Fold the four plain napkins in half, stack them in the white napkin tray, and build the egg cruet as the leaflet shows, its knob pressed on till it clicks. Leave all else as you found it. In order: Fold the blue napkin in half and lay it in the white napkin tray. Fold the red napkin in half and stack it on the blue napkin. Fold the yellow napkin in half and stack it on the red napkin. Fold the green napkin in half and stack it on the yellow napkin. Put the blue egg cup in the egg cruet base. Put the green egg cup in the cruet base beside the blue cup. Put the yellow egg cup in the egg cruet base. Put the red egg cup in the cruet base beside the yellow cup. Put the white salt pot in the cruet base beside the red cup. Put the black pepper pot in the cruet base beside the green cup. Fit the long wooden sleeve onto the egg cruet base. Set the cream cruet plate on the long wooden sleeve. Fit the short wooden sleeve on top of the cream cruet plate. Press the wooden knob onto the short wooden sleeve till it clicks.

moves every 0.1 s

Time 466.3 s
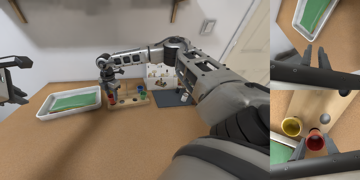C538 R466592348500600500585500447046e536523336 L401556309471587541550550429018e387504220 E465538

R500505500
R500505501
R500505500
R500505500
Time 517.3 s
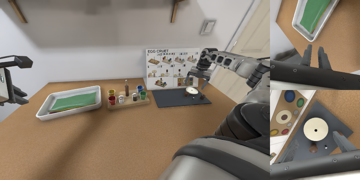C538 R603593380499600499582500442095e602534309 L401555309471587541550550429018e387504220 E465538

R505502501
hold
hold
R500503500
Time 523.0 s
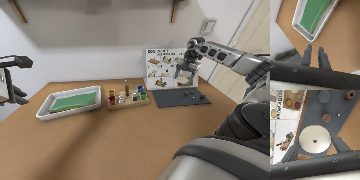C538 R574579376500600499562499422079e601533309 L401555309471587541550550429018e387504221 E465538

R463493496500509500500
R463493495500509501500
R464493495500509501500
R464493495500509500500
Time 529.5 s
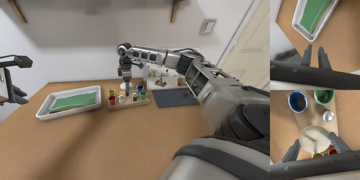C538 R487584366499600500519500402079e553535337 L401555309471587541550550429018e387504220 E465538

hold
hold
hold
R501498500
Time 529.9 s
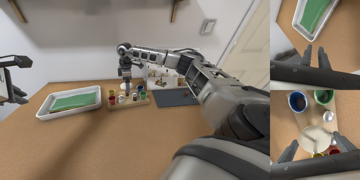C538 R487584366499600500519500402096e553535337 L401555309471587541550550429018e387504220 E465538

R501495500
R502491500
R504487501
R508487502
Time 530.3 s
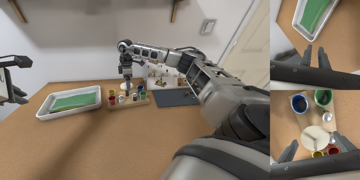C538 R488580366499600500519500402096e554533337 L401555309471587541550550429018e387504220 E465538

R513491503
R517495503
R518496503
R516496503
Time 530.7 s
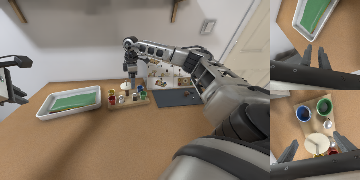C538 R495577367499600500519500402096e559532336 L401555309471587541550550429018e387504220 E465538

R512497503
R508498502
hold
hold
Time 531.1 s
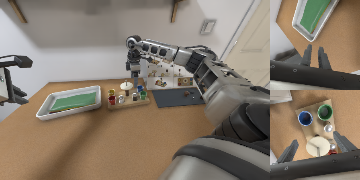C538 R498576368499600500519500402096e562532335 L401555309471587541550550429018e387504220 E465538

hold
R512500499500500499496
R525500499
R535500499500500500496
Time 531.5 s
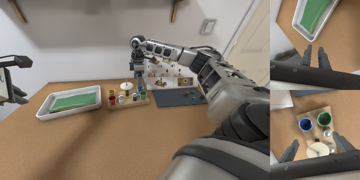C538 R505576368500600500519500402092e566532334 L401555309471587541550550429018e387504220 E465538

R539501499500500500496
R543502499
R545502498500500500496
R546503498499500500496
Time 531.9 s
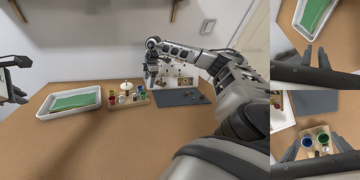C538 R523577367499600500519500402084e580533327 L401555309471587541550550429018e387504220 E465538

R546504498499500500496
R546505498500500500496
R546505498500500500496
R546505498500500500496
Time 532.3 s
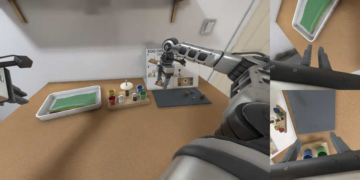C538 R543579366499600500519500402076e593533318 L401555309471587541550550429018e387504220 E465538

R545506498500500499496
R545506498500500499496
R546506498500501500496
R546505498500500500496
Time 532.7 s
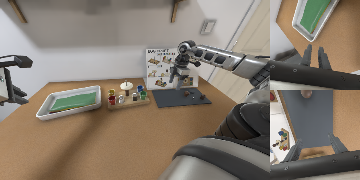C538 R563582365499600500519500402068e603533307 L401555309471587541550550429018e387504220 E465538

R546506497500500500496
R546506498500500500496
R546506498500500500496e511501482
R545505498500500499496e510502483
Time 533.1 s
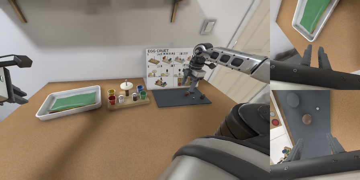C538 R582584364499600500519500402060e609531298 L401555309471587541550550429018e387504220 E465538

R545505498500500499496e508501485
R545507498500500500496e506499487
R545510497500500500496e505499490
R542511498500500499496e504500492
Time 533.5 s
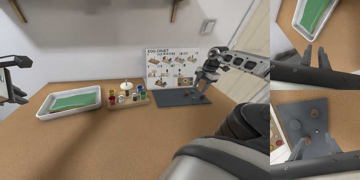C538 R602588363499600500519500402052e612532292 L401555309471587541550550429018e387504220 E465538

R538512499500500499496
R532513499500500500496
R526513499500500500496
R515508500501501500496
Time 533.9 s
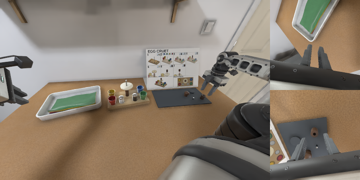C538 R614593363499600500519500402044e612532291 L401555309471587541550550429018e387504220 E465538

R505503500500501499496
R500500500500500499496
R499499500500500500496
R500500500
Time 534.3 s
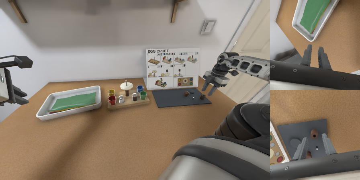C538 R615593363500600500519500402038e612532291 L401555309471587541550550429018e387504220 E465538

R499503501
R499507501
R499511501
R499514501
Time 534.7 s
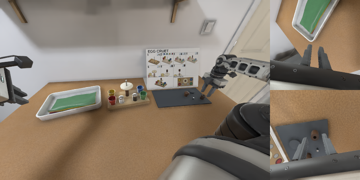C538 R614597363500600500518500402038e612532292 L401555309471587541550550429018e387504221 E465538

R499516501
R500516500
R500513500
R500509500
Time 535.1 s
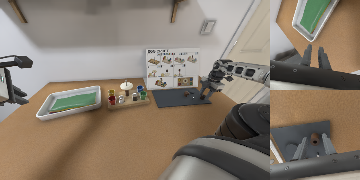C538 R614603363500600500518500402038e611532293 L401555309471587541550550429018e387504220 E465538

hold
hold
hold
R500500500500500500495
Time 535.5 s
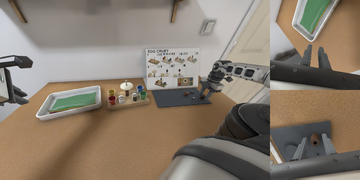C538 R614603363500600500518500402038e611532293 L401555309471587541550550429018e387504220 E465538

hold
R500500500500500500495
hold
R500500500500500500495
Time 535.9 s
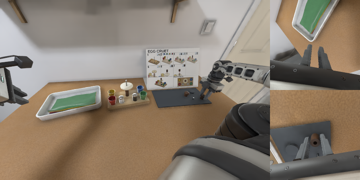C538 R614603363500600500518500402023e611532293 L401555309471587541550550429018e387504220 E465538

hold
R500500500500500500495
hold
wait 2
R499491500
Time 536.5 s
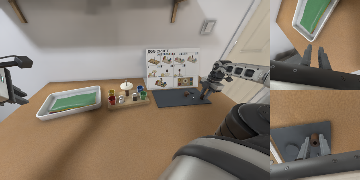C538 R614603363500600500518500402023e611532293 L401555309471587541550550429018e387504220 E465538

R498481500500500500505
R494475499e503503495
R489475500e501503496
R482476501
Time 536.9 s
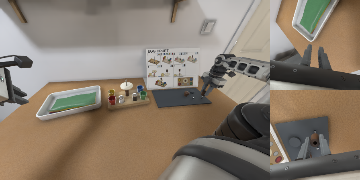C538 R612594363499600500518500402023e612533291 L401555309471587541550550429018e387504220 E465538

R477477500
R471478500
R469480500
R467482501
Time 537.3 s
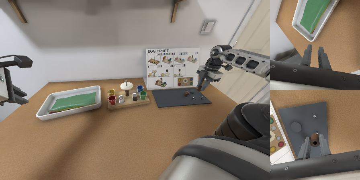C538 R600584363500600500518500402023e612532292 L401555309471587541550550429018e387504220 E465538

R466484501
R466487501
R465489501
R464491501
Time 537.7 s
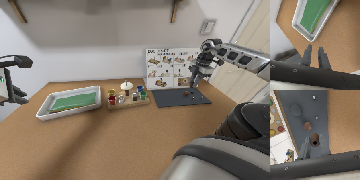C538 R587579364500600500518500402023e610532296 L401555309471587541550550429018e387504220 E465538

R463492502
R463493502
R463493502
R463493501
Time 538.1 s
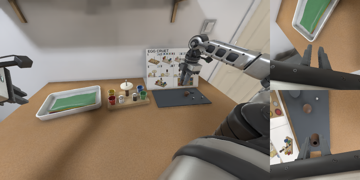C538 R570575365500600500518500402023e606532303 L401555309471587541550550429018e387504220 E465538

R463493501
R463493501
R463493502
R463493502
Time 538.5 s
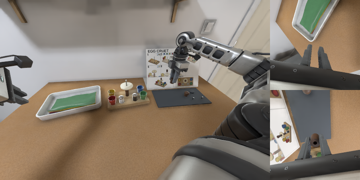C538 R556572365500600500518500402023e600533312 L401555309471587541550550429018e387504220 E465538

R463493501
R463493501
R463493502e478497518
R464493502e477496518
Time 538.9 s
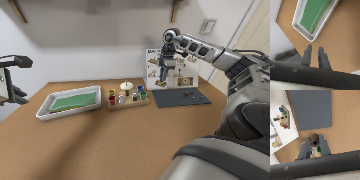C538 R540569366500600500519500402023e591532320 L401555309471587541550550429018e387504221 E465538

R464493501e475496518
R463493501e476497516
R463493502
R463493501
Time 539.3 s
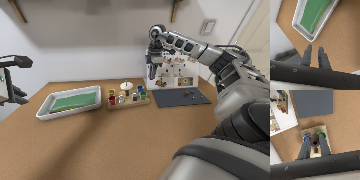C538 R522566366500600500518500402023e580531328 L401555309471587541550550429018e387504220 E465538

R463494501
R463495501
R463497500
R463498499
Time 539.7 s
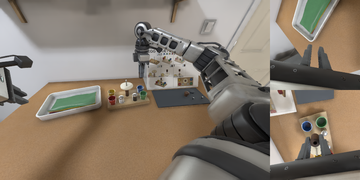C538 R506564367500600500518500402023e567529333 L401555309471587541550550429018e387504220 E465538

R463500499
R466502499
R470504498
R476507498
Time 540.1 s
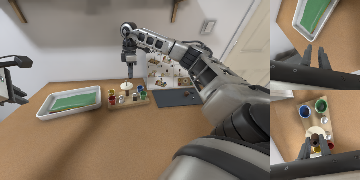C538 R492564366500600500518500402023e554529336 L401555309471587541550550429018e387504220 E465538

R483509498
R491507499
hold
hold
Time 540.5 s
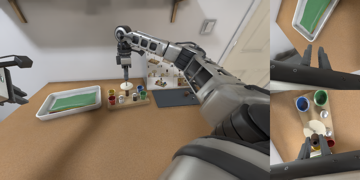C538 R487567366500600500518500402023e551530337 L401555309471587541550550429018e387504220 E465538

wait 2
R500501500
R500502500
R500503500
R500503500
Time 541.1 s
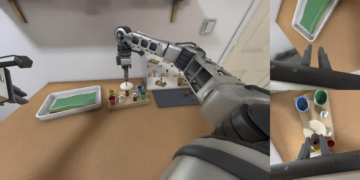C538 R487568366500600500519500402023e551530337 L401555309471587541550550429018e387504220 E465538

R500503500
R500503500
R500504500
R500504500
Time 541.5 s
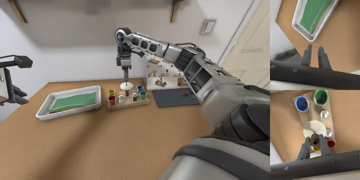C538 R487569366500600500519500402023e551531337 L401555309471587541550550429018e387504220 E465538

R500503500
R500503500
R500504500
R500506500
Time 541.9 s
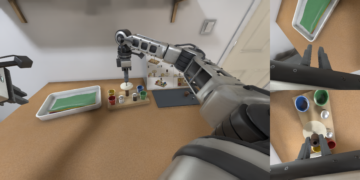C538 R487571366500600500519500402023e551531337 L401555309471587541550550429018e387504220 E465538

R500506500
R500506500
R500506500
R500506500
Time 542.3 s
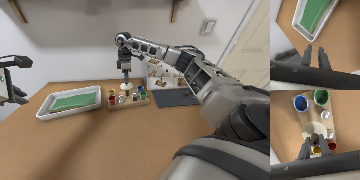C538 R487573366500600500519500402023e551533337 L401555309471587541550550429018e387504220 E465538

R500505500
R500505500
R500506500
R501505500
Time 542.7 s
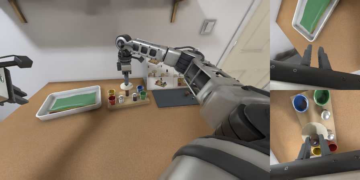C538 R487576366500600500519500402023e552534337 L401555309471587541550550429018e387504220 E465538

R501504500
R500504500
R500504500
R500504500
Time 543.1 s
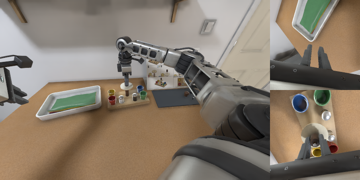C538 R487577366500600500518500402023e552534337 L401555309471587541550550429018e387504220 E465538

R500503500
R500503500
R500504500
R500500500
hold
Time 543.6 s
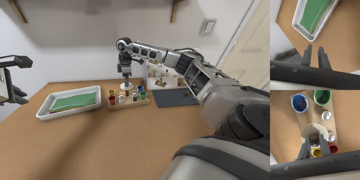C538 R487578366500600500519500402023e552535337 L401555309471587541550550429018e387504221 E465538

hold
hold
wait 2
R500500500500500500523
hold
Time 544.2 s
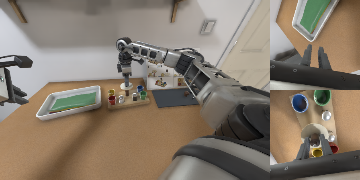C538 R487578366500600500519500402043e552535337 L401555309471587541550550429018e387504220 E465538

hold
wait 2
R500498500
R501495500
R504492501
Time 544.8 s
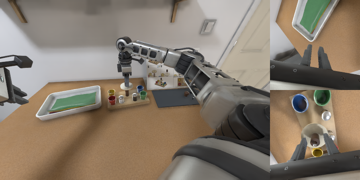C538 R487577366500600500519500402046e552534337 L401555309471587541550550429018e387504220 E465538

R509492502
R512493502
R514495502
R515496503
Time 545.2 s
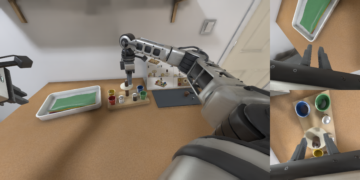C538 R492574367500600500518500402046e556533336 L401555309471587541550550429018e387504220 E465538

R515496503
R513496503
R510497502
R506499501
